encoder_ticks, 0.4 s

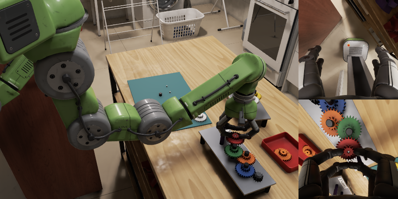R joints 43 7 52 55 116 153 -31, 427 -526 100, 0 0 -100, -24 97 0, 21, tips 18 -17 130, 18 19 130, -18 6 130, -18 -6 130. L joints -12 -47 81 84 105 165 -153, 363 138 106, 0 0 -100, 0 -100 0, 126, tips 18 74 147, 18 -74 147, -18 -74 147, -18 74 147. Torso joints 753. Base. Camera -285 -589 762, 70 37 -61, 44 -90 -4
2542,2129,2643,2678,3362,3788,1692,21,18,-17,130,18,19,130,-18,6,130,-18,-6,130,1914,1515,2970,3005,3243,3922,305,126,18,74,147,18,-74,147,-18,-74,147,-18,74,147,753,0,0,2048

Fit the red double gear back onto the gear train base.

2541,2132,2614,2695,3382,3765,1712,6,18,-9,126,18,6,124,-18,-5,123,-18,5,123,1914,1515,2970,3004,3243,3922,305,126,18,74,147,18,-74,147,-18,-74,147,-18,74,147,753,0,0,2048
